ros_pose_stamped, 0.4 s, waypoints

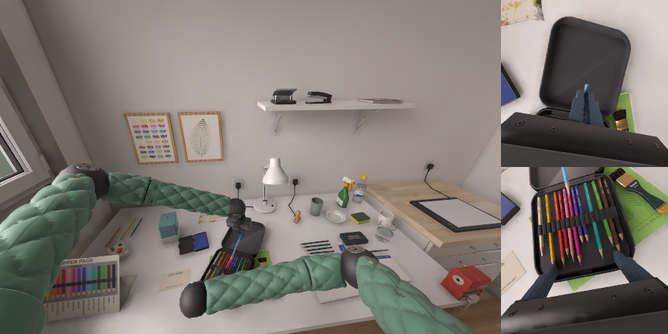R 542 196 51, 56 -9 -83, -17 -99 0, 104. L 802 152 107, 29 -5 -96, -16 -99 0, 6. Base. Camera 153 15 791, 89 13 -43, 14 -99 0
right_pose: {position: {x: 0.5417, y: 0.1963, z: 0.0511}, orientation: {x: 0.952, y: -0.081, z: 0.294, w: 0.023}}
right_gripper: {position: 0.1039}
left_pose: {position: {x: 0.8022, y: 0.1523, z: 0.1071}, orientation: {x: 0.985, y: -0.080, z: 0.149, w: 0.012}}
left_gripper: {position: 0.0059}
base: {forward: 0.0000, left: 0.0000, turn_left: 0.000}

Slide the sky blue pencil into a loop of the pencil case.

right_pose: {position: {x: 0.5421, y: 0.1950, z: 0.0397}, orientation: {x: 0.954, y: -0.080, z: 0.288, w: 0.023}}
left_pose: {position: {x: 0.8020, y: 0.1266, z: 0.0742}, orientation: {x: 0.985, y: -0.081, z: 0.153, w: 0.012}}
left_gripper: {position: 0.0000}
base: {forward: 0.0000, left: -0.0001, turn_left: -0.001}
